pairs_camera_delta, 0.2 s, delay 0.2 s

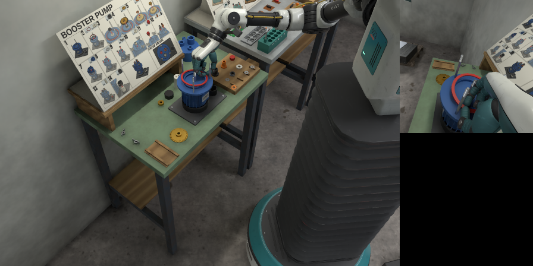R 18 -210 1444, 3 88 48, -87 26 -42, 0, tips 18 36 107, 19 52 109, 7 43 72, -10 41 64, -21 40 58. Base. Camera 1898, 0 -63 -77

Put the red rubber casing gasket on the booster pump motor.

position x=+2 y=+3 z=-3 rotation rx=-3.8 ry=+1.5 rz=-1.9 thumb thumb_x=+0 thumb_y=+1 thumb_z=+0 index index_x=+0 index_y=-2 index_z=-1 middle middle_x=+0 middle_y=+0 middle_z=+0 ring ring_x=+0 ring_y=+0 ring_z=-1 little little_x=+0 little_y=+0 little_z=+0 | base forward=+0 left=+0 turn_left=+0.0
